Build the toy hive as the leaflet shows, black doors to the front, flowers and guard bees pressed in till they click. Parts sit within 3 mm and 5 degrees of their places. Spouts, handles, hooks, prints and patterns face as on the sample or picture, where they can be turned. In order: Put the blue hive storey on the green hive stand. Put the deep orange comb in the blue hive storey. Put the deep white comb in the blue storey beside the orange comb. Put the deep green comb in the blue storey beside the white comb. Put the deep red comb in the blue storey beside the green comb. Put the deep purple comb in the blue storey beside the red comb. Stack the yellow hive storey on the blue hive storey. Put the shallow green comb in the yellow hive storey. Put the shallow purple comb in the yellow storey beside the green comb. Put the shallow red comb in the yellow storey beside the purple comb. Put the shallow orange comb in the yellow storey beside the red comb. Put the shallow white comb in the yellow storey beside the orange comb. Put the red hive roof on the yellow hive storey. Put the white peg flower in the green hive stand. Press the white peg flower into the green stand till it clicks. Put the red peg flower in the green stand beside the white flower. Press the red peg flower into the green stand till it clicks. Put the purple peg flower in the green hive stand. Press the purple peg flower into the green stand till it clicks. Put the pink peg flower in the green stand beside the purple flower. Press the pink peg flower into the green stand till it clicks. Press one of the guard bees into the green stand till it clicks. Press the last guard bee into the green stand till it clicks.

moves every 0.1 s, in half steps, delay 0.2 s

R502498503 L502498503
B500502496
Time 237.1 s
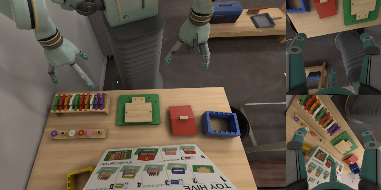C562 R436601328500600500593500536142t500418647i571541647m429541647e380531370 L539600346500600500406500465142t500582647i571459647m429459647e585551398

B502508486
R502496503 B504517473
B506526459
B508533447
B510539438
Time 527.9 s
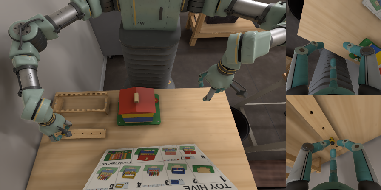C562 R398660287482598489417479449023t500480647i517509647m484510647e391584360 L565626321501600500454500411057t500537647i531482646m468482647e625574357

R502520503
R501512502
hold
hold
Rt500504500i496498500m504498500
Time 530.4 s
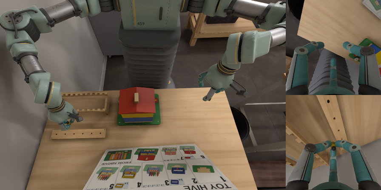C562 R411651298483597485426477437012t500486646i512507647m487507646e385577366 L565626322501600500454500411057t500537647i531482646m468482647e625574357

R598458597498462501500
R598462597498462501500
R599472599497462502500
R600486601497462502500
R600502601497462502500
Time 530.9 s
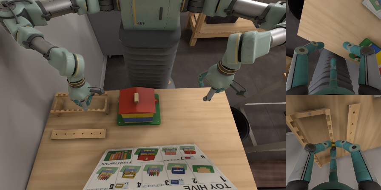C562 R428644315485597479443475422012t500486646i512507647m487507646e383571370 L565626321501600500454500411057t500537647i531482646m468482647e625574357

R601516598498462501500
R607528585498460501500
R615534567496460500500
R623534543496460500500
R629534521496460500500
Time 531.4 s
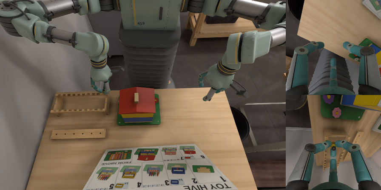C562 R448643334490596474465472411012t500486646i512507647m487507646e389569364 L565626322501600500454500411057t500537647i531482646m468482647e625574357

R630532503496462500500
R626532492495464499500m506498498
R601532481490472499500
R571532474487480498500
R537528473486488499500
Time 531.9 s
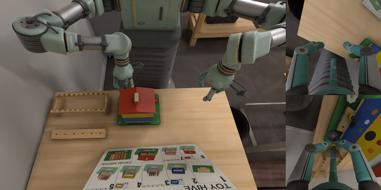C562 R473650340496595469491469405012t500486646i512507647m487507646e412573347 L565626321501600500454500411057t500537647i531482646m468482647e624574357

R516522476486494499500
R504514484
hold
R499500498497500499500
hold
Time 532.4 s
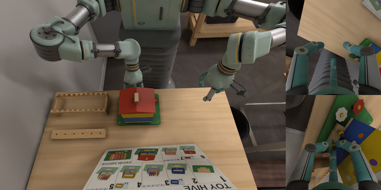C562 R485656335500592461502461408012t500486646i512507647m488507647e421577342 L565626321500600500454500411057t500537647i531482646m468482647e625574357

hold
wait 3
R496498500
hold
hold
R497498502
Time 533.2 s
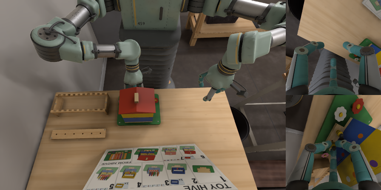C562 R485657334501591460502460409012t500486646i512507647m488507647e421577342 L565626321500600500454500411057t500537647i531482646m468482647e625574357

hold
hold
R498500501i495497498m504498498e498512501
R498504501t500503499i496498498
R498506501498500501500t500502499m504499499
R497508499m503499499
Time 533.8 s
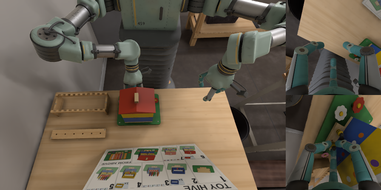C562 R484657333501591460502459409012t500486646i512507647m487507647e421577342 L565626321500600500454500411057t500537647i531482646m468482647e625574357

Ri497498498
R498506501
R498506501
R498506501
R498506501i497499499
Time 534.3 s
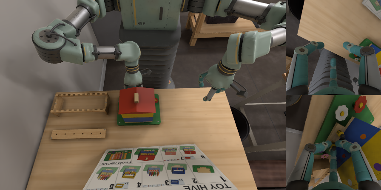C562 R484659333500591459502459409013t500486646i513507647m487508647e421579342 L565626321500600500454500411057t500537647i531482646m468482647e625574357

R498504501t500502499
hold
hold
hold
R498498501
R499498498
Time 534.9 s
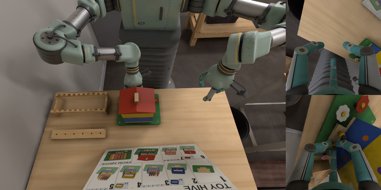C562 R484660333500591459502459409013t500486646i513507647m487508647e421580342 L565626321500600500454500411057t500537647i531482646m468482647e625574357

R500500496
hold
Rt500501500
hold
hold
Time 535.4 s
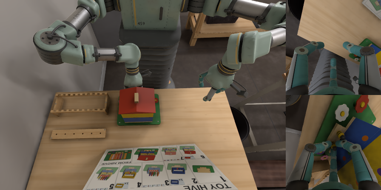C562 R484660332500591459502459409013t500486646i513508647m487508647e421580342 L565626321500600500454500411057t500537647i531482646m468482647e625574357

R498502501t500504498i492495496m508495496
R498504501t500509496i486492492m514492492
R498508501t500514492i480489487m519489487
R498512501t500513493
R498514501i481489488
